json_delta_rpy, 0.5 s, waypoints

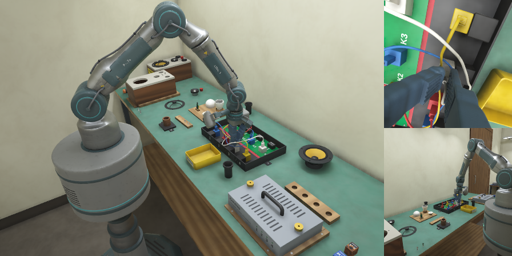R 458 -341 56, 4 8 -100, -93 36 -1, 7. Base. Camera -428 -949 784, 62 60 -51, 65 -75 -10

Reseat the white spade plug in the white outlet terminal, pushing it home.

{"arm": {"position": {"x": -4.1, "y": 1.7, "z": 0.0}, "rotation": {"roll": 0.2, "pitch": -0.2, "yaw": 0.0}, "grip": 0.25}, "base": {"forward": 0.0, "left": -0.1, "turn_left": 0.0}}
